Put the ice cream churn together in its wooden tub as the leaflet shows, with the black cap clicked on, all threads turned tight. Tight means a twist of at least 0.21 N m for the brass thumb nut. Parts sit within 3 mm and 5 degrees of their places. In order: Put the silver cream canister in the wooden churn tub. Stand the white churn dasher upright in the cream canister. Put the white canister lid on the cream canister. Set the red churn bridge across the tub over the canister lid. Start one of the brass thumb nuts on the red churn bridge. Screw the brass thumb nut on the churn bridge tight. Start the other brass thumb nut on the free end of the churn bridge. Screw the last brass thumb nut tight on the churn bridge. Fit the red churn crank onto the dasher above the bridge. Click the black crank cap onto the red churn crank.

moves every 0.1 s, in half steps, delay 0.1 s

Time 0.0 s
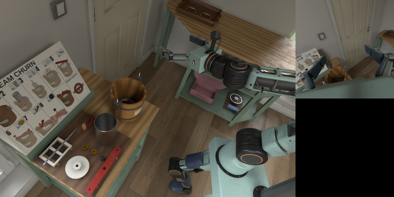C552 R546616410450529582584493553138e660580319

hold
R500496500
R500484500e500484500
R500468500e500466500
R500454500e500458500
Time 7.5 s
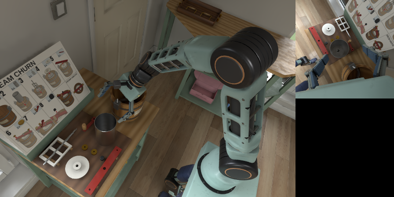C552 R487680369452587486436476573125e552558323

R481524485472526497500
R492512491483514497500
R496506496493508498500
R499502499497502500500
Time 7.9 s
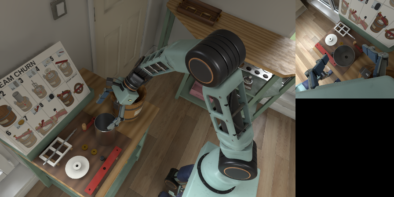C552 R482686366450583477455498589125e544564328

hold
R500500500
hold
hold
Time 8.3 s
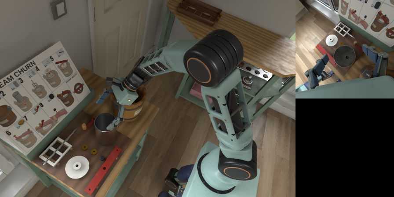C552 R482687366450583475456500590125e543565328

R504520496500500500496
R507540490501500499492
R506554492
R504558493500502500496
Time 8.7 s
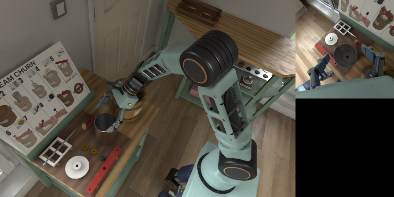C552 R483692364450583476456500590117e542566329

R503552497
R501538499
R500518500
R500506500
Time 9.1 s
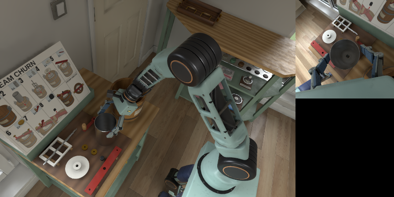C552 R483702364450583476457500590114e537571334

hold
R500500500500500500466
hold
hold
hold
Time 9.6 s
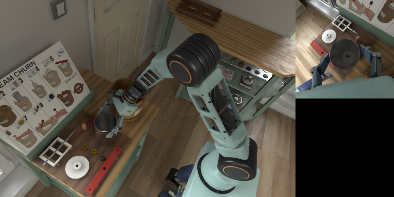C552 R483703364450583476457500590109e536572334

hold
hold
hold
hold
R500478500
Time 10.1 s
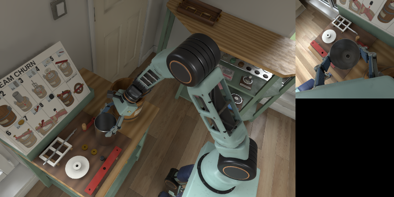C552 R483703364450583476457500590094e536572334

R500452500e523474475
R500424500501510501500e542456460
R500406500501522501500
R504396502499530501500
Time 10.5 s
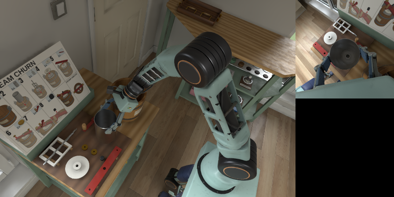C552 R483693364449583478460500592094e541566329

R508394506499532501500
R517398512499534501500
R524400516499534501500
R529406519499532501500
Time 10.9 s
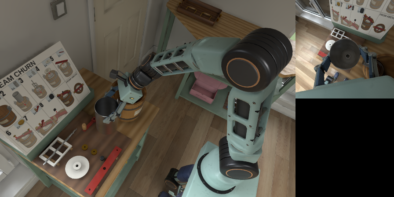C552 R485671365446583491483500599094e561554318

R531414521499530501500
R529424519499526501500
R525438518500522500500
R517456515501516501500
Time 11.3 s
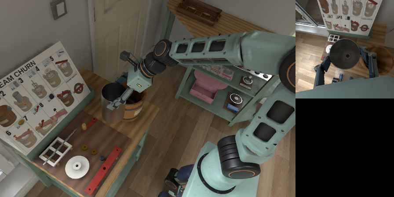C552 R492653369445583503505500600094e583548313

R510474507501508501500
R507486504500504500500
hold
R500496500500502500500
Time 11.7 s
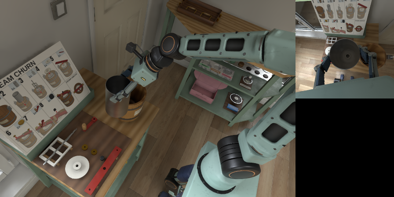C552 R495646371445583508514500599094e591548313

hold
hold
hold
hold
R508498520
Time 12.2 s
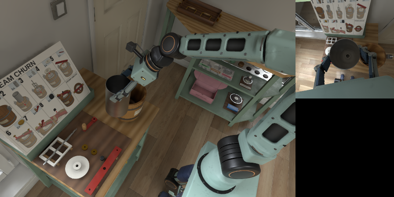C552 R495646371445583508515500599094e592548312

R515500544
R521500568
R526502585
R530502595
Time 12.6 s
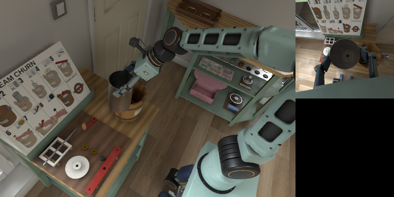C552 R497646379445583508514500599094e586548313

R532504597
R529514594
R526530585500502497500
R520558564
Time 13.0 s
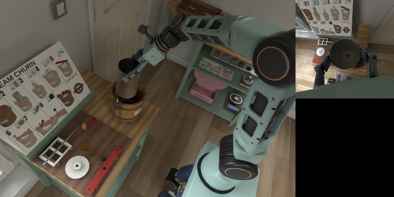C552 R504647400445583507514501599094e570551320

R512584536e438532545
R505596511
R501600501501500499500
R501602499
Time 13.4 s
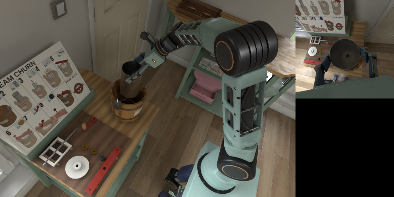C552 R507664410445583507515501599094e556558331

R501598499
R502584496
R502568496
R500544497
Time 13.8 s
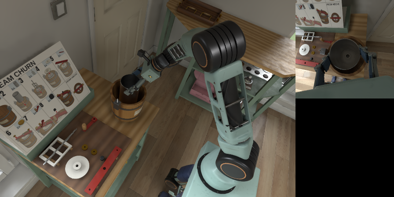C552 R507686410445583508514500599094e548566341

R500526497
R501512499
R501504499
hold
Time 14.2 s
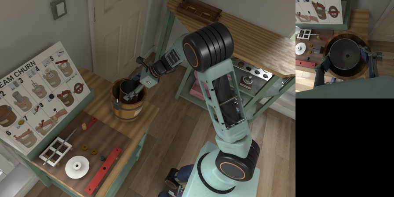C552 R507693410446584508514500599094e546570345

hold
hold
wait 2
R499514501e487514507
R496530501
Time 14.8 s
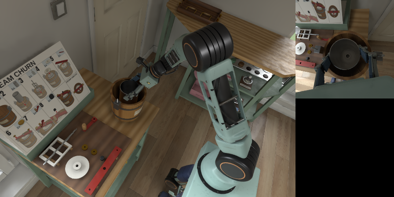C552 R507693410446584508514500599094e546570345

R496532501
R500524500
R503518500
R501516499
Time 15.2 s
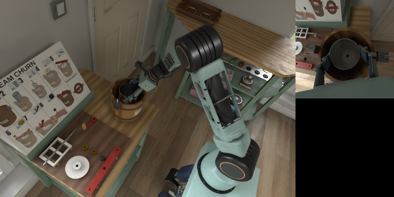C552 R506700410446584508514500599094e542574348

R501510499
R501504499500500500500
hold
hold
R500498500
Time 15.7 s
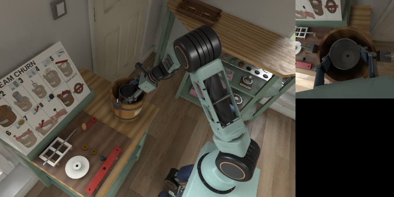C552 R506701410445583508514500599094e542575349

hold
hold
hold
R500500500500500500510
R500500500500500500508
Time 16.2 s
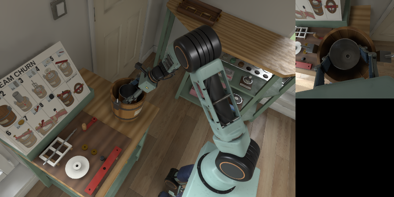C552 R506701410445583508514500599094e542575348

hold
hold
hold
hold
R500478500
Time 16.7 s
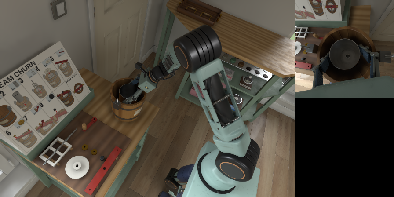C552 R506701410445583508514500599103e542575349

R500452500
R501422499500494500497
R500404497501486499491
R492396491500476497500
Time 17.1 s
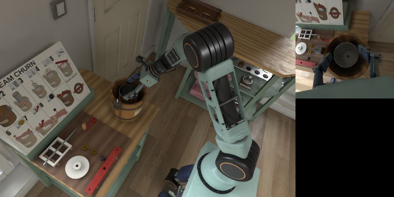C552 R506689410445583507511500599098e546569344

R478404483502466496492
R449444463502462496500e495492474
R422484442502460496492
R408512433502462496500
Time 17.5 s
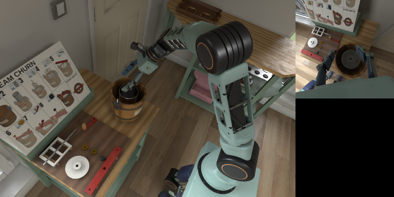C552 R499672404448585494487499599084e550563337

R410522434502464496494
R415530437501468499500
R414536436501470499494
R415538437501470499500
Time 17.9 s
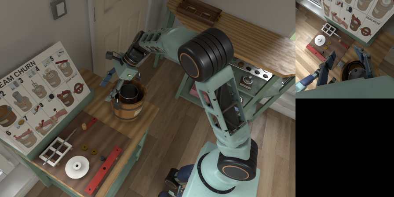C552 R479678390453587482461498592073e542568335

R415542434501470499494
R419546439501470499500e445546492
R422550442503470497493
R424560443503468497500
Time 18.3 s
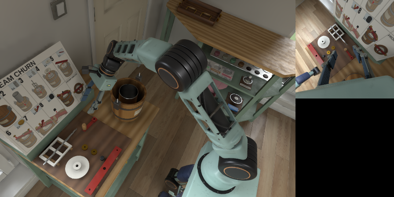C552 R463686378460588474443498582063e531577334

R428568447501468499493
R436578453501468499500
R447584459501468499495
R464584474501470499500
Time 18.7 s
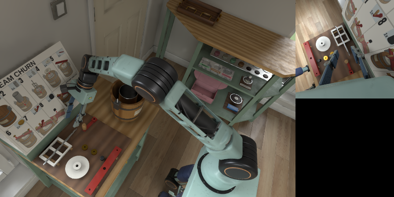C552 R446703365471589465422500563049e518592335

R481578485501474499500
R493558496503484500500
R499534499501492501500
R500518500500496500500
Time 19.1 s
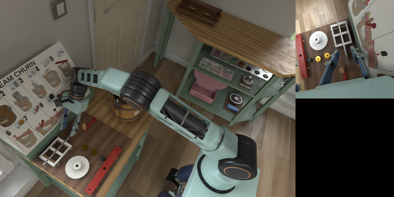C552 R442718362478590462413500549046e512608338

R500510503500498500500
hold
hold
R500500500
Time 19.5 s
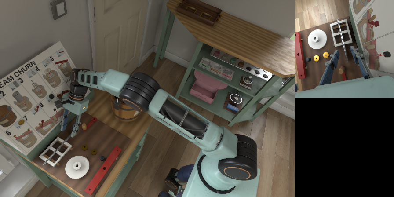C552 R442720363479590461412500548046e511610339

hold
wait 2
R500516497500500500493
R500530497500500500486
R500542497
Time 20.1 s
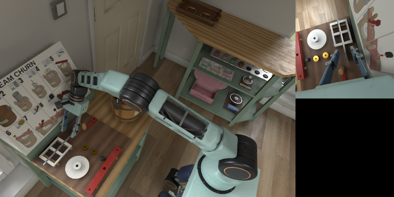C552 R442721362479590462412500548044e511611339

R500542497500500500493
R500536497e494524500
R500526500e496518498
R500516500e497510497
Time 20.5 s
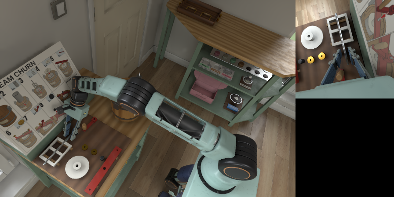C552 R442730362479590461412500548028e510616340

hold
hold
R500504500500500500472
hold
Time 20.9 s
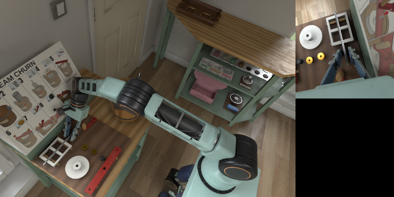C552 R442731362479590461412500548028e509618340

hold
hold
hold
hold
